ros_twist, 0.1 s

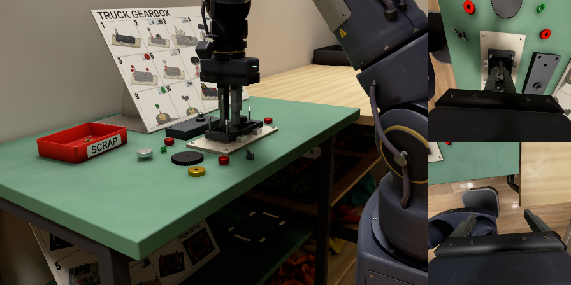R 266 -276 217, 0 0 -100, 0 -100 0, 110. L 469 43 48, 0 0 -100, 100 3 0, 15. Camera -22 703 263, 60 -74 -31, -78 -62 -3

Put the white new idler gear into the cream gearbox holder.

right_twist: {linear: {x: 0.000, y: 0.000, z: 0.000}, angular: {x: 0.00, y: 0.00, z: 0.00}}
right_gripper: {position: 0.110}
left_twist: {linear: {x: -0.001, y: 0.003, z: -0.004}, angular: {x: 0.00, y: 0.00, z: 0.00}}
left_gripper: {position: 0.052}
